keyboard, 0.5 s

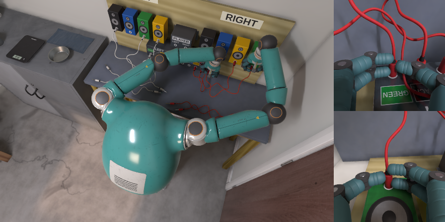R 453 873 705, 7 98 19, -94 0 35, 4, tips 0 -14 130, 12 5 132, -12 10 131. L 260 1009 778, -2 98 21, -91 -10 40, 4, tips 0 17 131, 12 -2 131, -12 -5 134. Base. Camera 1978, 1 89 46, 100 -1 0

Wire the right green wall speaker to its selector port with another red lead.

R> a1 r4 s2 z23 thumb 0 -25 10 index 0 30 7 middle 0 25 7 L> a3 r4 s3 z22 thumb 0 24 11 index 0 -30 7 middle 0 -32 8 B 0 0 0.1
